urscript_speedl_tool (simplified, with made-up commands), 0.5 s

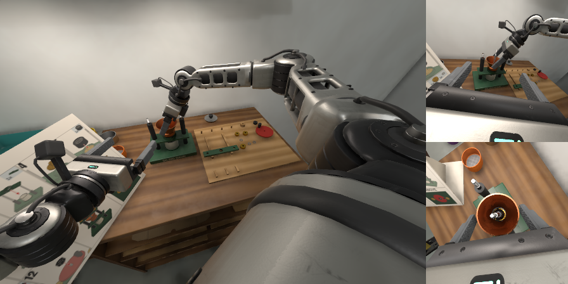R -184 352 470, -49 87 4, 7 0 100, 95. L -208 260 260, 10 17 98, 99 0 -10, 106. Base. Head -44 44. Camera 501, 0 69 72, 100 0 0

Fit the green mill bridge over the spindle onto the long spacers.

right: speedl(in_tool([-0.051, 0.001, -0.084, 0.00, 0.00, 0.00]), a=5)
right: rq_move(36)
left: speedl(in_tool([0.000, 0.000, 0.000, 0.00, 0.00, 0.00]), a=5)
left: rq_move(10)
set_base([0.000, 0.000, 0.000])
set_head([0.00, 0.00])
